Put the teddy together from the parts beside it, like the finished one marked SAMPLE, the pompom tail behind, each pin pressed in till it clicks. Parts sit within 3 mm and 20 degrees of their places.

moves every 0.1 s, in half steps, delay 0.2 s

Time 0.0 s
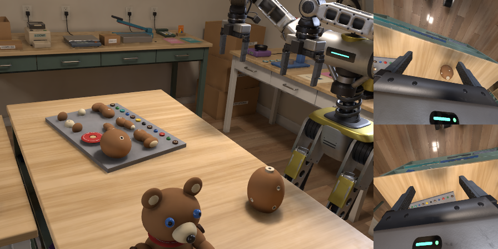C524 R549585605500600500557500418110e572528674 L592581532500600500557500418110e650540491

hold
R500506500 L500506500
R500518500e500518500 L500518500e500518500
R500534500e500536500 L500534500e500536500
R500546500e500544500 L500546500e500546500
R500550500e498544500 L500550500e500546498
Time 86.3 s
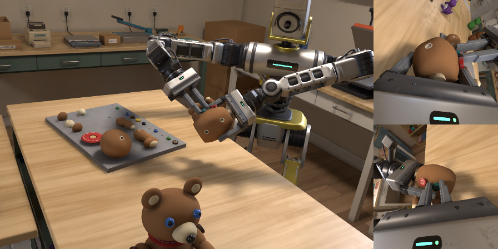C524 R522608520568559456429536439020e478583616 L528619518418552477449451571098e641567538

hold
R506506500 L493490506
R502502501 L499496504499502502500
R499498502 L500498502500502500500
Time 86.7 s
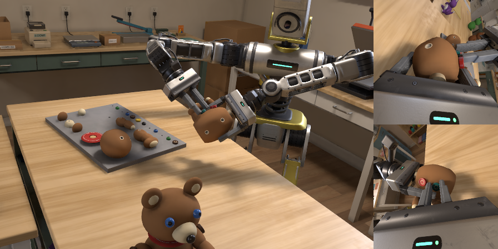C524 R522608520568559456429536439020e478582616 L528619517418552477449451571098e641567538

R495494503 L502500501
R495492503
hold
hold
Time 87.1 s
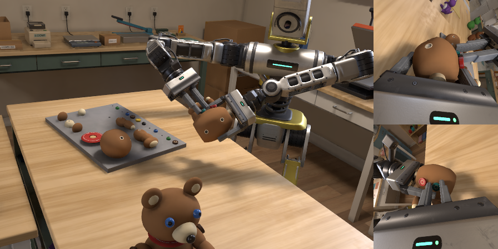C524 R521608521568559457429537439020e478582616 L528619518417552478450451572098e641567538

hold
R496496501498500500510
hold
R496496501500500500500
hold
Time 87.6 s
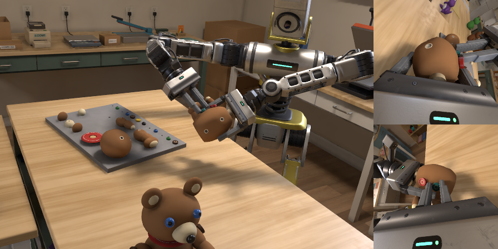C524 R521607521568559456429536439030e478582616 L528620518417552478450451572098e641567538

hold
hold
R497494503
R488488509
R471476518
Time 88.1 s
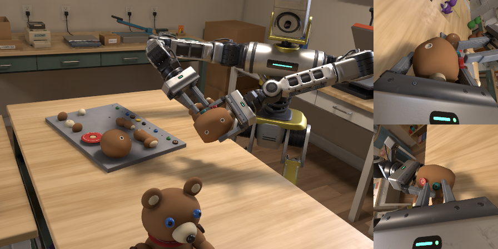C524 R521607521568559457429536439030e478582616 L528620518418552478450452572098e641567538

R457464525
R447458534502500501500e495486528
R442466541506500507500e495484530
R452504547516502521500e496488526
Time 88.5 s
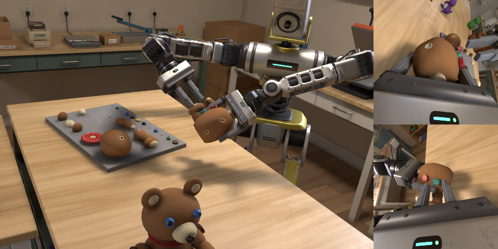C524 R514601525568559457429536439030e477581621 L528620518418552478450452572098e641567538

R465552550528506536500e498486517 L500498500498500500500
R479598555540508552500e500490508 L502498500491506498500
R486626557549510564500e502492493 L502496500483514496500
R490632556548512566500e505494478 L500496500467526492500e479454522
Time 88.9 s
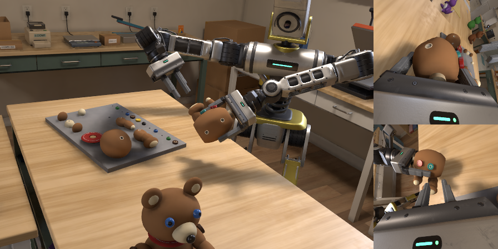C524 R504606536553577465421530447030e477578626 L528620518418552478450453573098e641566538

R490624552542512561500e508494467 L500498500455536487500
R491602539530508546500 L500498500447542485500
R494574526520504530500 L500496500443544486500
R497546513510502514500 L500498500441546488500
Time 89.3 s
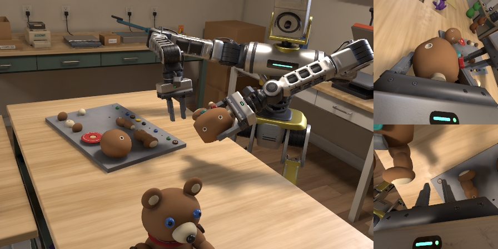C524 R502636548507600495408505461030e478577620 L528619518417553483470484594098e634555545

R501526504 L500496500441546488500
L502498500439546489500
R500504500500500500500 L500496500442546490500
R500500500 L501498498447544493500
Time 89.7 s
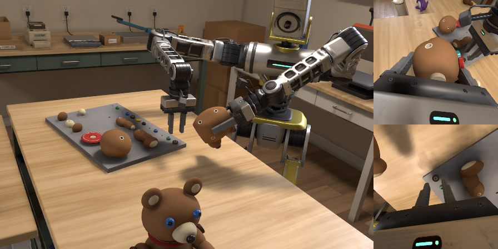C524 R502643550500600500407500462030e478579618 L528619518417554487501524597098e631552548

L500498500451540494500
L500498500462530495500
L500496502475520498500
L500498502487510499500
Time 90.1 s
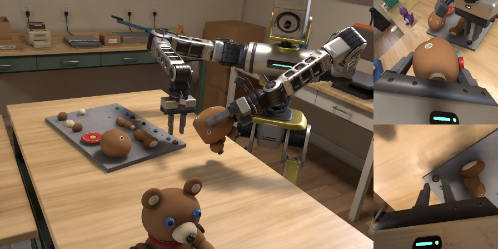C524 R502643550500600500407500462030e478579618 L528619518416554493533560573098e631553547

hold
hold
hold
R500512500
